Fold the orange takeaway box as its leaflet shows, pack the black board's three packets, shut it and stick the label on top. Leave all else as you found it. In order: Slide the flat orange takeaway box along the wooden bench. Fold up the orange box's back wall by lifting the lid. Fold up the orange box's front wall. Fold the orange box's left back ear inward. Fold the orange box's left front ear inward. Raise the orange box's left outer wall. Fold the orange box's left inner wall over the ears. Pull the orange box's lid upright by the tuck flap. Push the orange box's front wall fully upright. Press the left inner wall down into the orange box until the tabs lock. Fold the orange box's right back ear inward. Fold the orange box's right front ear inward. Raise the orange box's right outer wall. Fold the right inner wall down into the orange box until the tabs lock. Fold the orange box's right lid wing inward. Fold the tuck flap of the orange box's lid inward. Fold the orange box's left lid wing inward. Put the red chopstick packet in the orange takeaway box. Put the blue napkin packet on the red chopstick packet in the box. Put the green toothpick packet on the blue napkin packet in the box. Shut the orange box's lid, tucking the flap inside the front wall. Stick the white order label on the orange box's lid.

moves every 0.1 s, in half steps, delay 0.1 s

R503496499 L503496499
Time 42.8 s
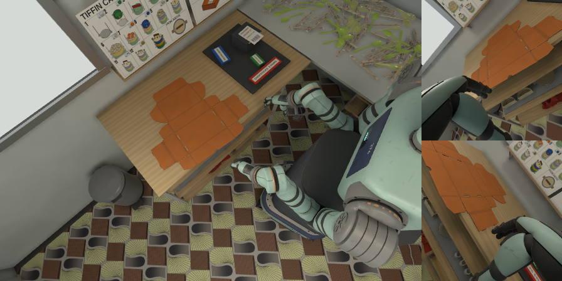C569 R551723368500600500416500554081t513490603i518589604m503590605e630720338 L514716297500600500584500446081t513510603i518411604m503410605e579720255

R501502498e505506525 L503502499e483506479
R501510498e514516566 L501510498e455518444
R500520500e515524591 L500520500e436526430
R500524500e510524595 L500524500e427526429
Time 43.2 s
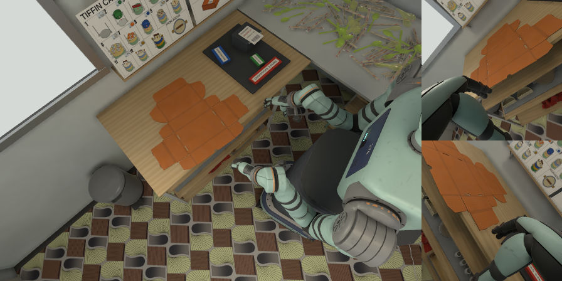C569 R552725368500600500416500554081t513490603i518589604m503590605e631722345 L514718297500600500584500446081t513510603i518411604m503410605e574722249

R502522501e504518596 L501522498e427520433
R503516499e501512572 L501516498e452514459
R503506499e498508532 L503506499e488512492
Le506506506
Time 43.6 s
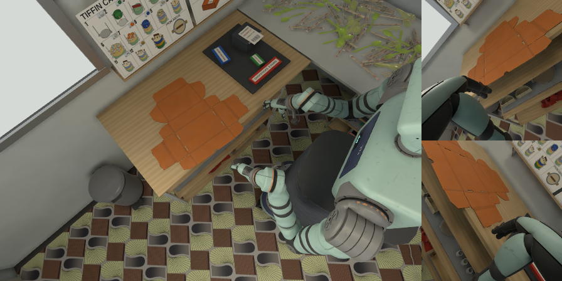C569 R551730368500600500416500554081t513490603i518589604m503590605e633726365 L514723297500600500584500446081t513510603i518411604m503410605e560726235

hold
L501498498
R501498498
hold
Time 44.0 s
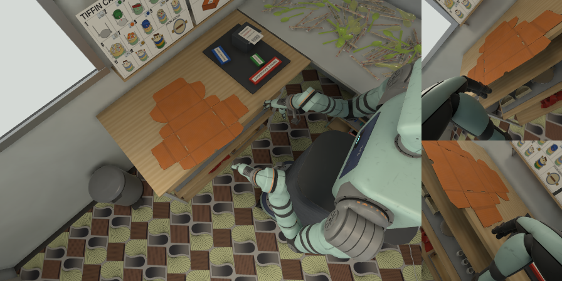C569 R552730368500600500416500554081t513490603i518589604m503590605e633726365 L514723297500600500584500446081t513510603i518411604m503410605e561727236

B501502499
B506508494
B513518487
B521528480
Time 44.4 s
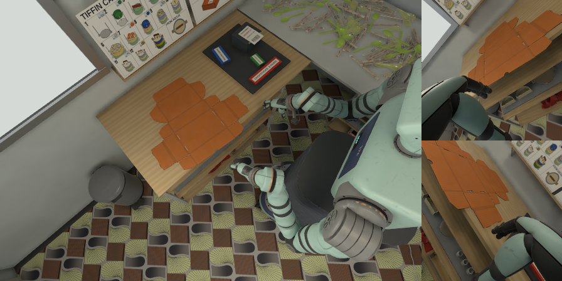C569 R551730368500600500416500555081t513490603i518589604m503590605e632726364 L513722298500600500584500445081t513510603i518411604m503410605e559727236

B527536473
B531542469
B535546466
B537549464
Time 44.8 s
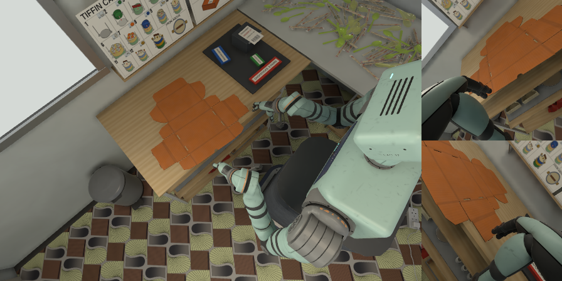C569 R537730365500600500421500562081t513490603i518589604m503590605e620726356 L493723299500600500579500438081t513510603i518411604m503410605e537727234

B538549463
B537547464
B533544468
B528539472
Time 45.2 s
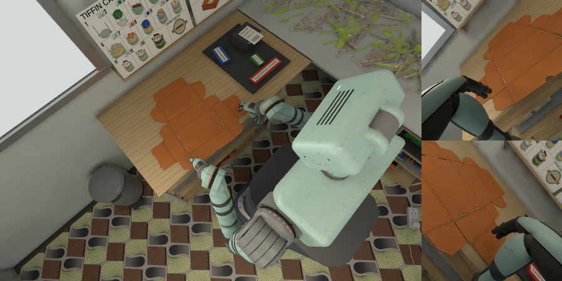C569 R520730365500600500429500570081t513490603i518589604m503590605e602726347 L468723304500600500571500430081t513510603i518411604m503410605e505727235

B523531477
B517522483
B510513490
hold
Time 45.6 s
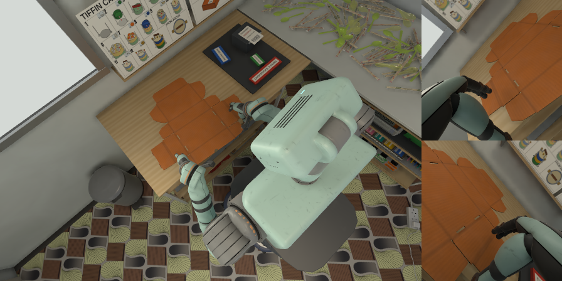C569 R510730366501600500434500575081t513490603i518589604m503590605e589726341 L455723308501600500567500425081t513510603i518411604m503410605e485727237

hold
hold
hold
hold
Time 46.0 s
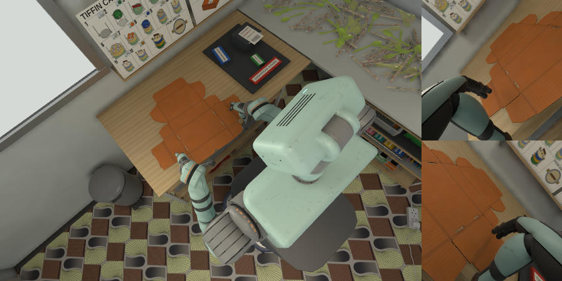C569 R511730366500600500434500575081t513490603i518589604m503590605e588726341 L456723308500600500566500425081t513510603i518411604m503410605e483727237

hold
hold
hold
hold
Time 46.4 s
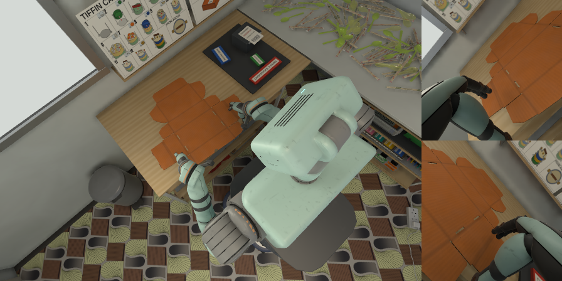C569 R510730366500600500434500575081t513490603i518589604m503590605e588726341 L455723308500600500566500425081t513510603i518411604m503410605e483727237

Lt509494502i500496498m500498500
Lt536473499i501487494m500491498
Lt550447486i503476485m500481495
Lt539428469i504474481m500471488
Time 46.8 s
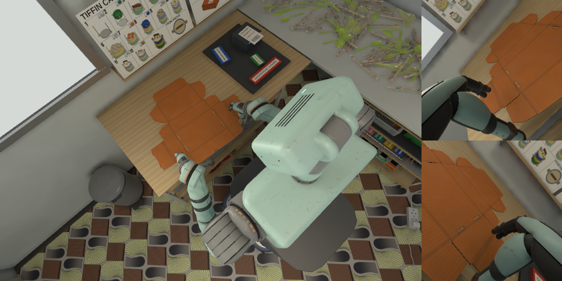C569 R510730366500600500434500575081t513490603i518589604m503590605e588726341 L455723308500600500566500425080t535497605i518404601m503405604e483727237

Lt502425460i504480483m500474486
Lt486450471m500481486
Lm500490491
hold
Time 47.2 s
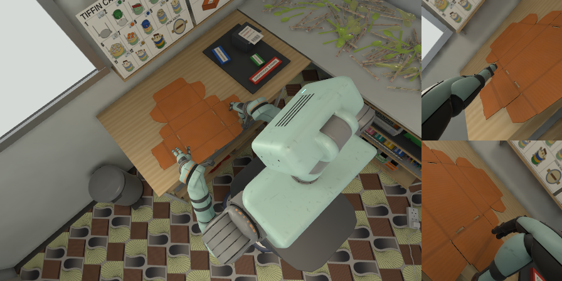C569 R511730366500600500434500575081t513490603i518589604m503590605e588726341 L455723308500600500566500425030t559422566i522383585m503376591e483727237

Lt493496498i500498497
Rt509506502i500504498m500502500
Rt536527499i501513494m500509498 Li500499499
Rt550553486i503524485m500518495 Li500500499
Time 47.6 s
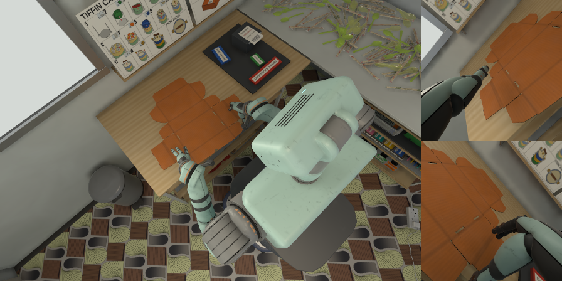C569 R510730366500600500434500575081t518492604i518590604m503591605e588726341 L455723308500600500566500425024t547413562i522381584m503372586e483727237

Rt539572469i504526481m500529488 Li500499499
Rt502575460i504520483m500527486 Li500499498
Rm500516490
Rm500509492 Li500498498
